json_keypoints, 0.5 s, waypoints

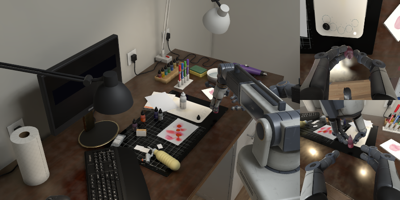R 632 98 96, 33 85 -41, 94 -34 6, 52, tips 0 -35 145, 12 34 146, -12 34 146. L 666 176 72, 25 5 -97, 72 -68 15, 15, tips 0 16 145, 12 -15 146, -12 -18 147. Camera -788 723 1113, 83 -12 -54, -17 -98 -4
{"right": {"points": [591.9, -3.5, 145.9, 597.8, 110.4, 94.2, 665.4, 86.1, 98.5], "thumb": [0.0, -35.3, 145.4], "index": [11.5, 33.8, 146.4], "middle": [-11.5, 33.8, 146.4]}, "left": {"points": [635.8, 170.9, 187.7, 678.2, 164.5, 74.3, 653.3, 188.3, 69.0], "thumb": [0.0, 15.7, 145.5], "index": [11.5, -14.9, 146.4], "middle": [-11.5, -17.7, 146.9]}}

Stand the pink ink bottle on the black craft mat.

{"right": {"points": [598.6, 21.8, 96.8, 613.1, 137.9, 51.7, 678.5, 107.3, 51.8], "thumb": [0.0, -35.5, 145.4], "index": [11.5, 34.1, 146.4], "middle": [-11.5, 34.1, 146.4]}, "left": {"points": [635.6, 170.6, 158.2, 672.9, 168.8, 43.7, 658.5, 182.5, 40.6], "thumb": [0.0, 4.7, 141.5], "index": [11.5, -6.9, 143.4], "middle": [-11.5, -6.7, 142.9]}}
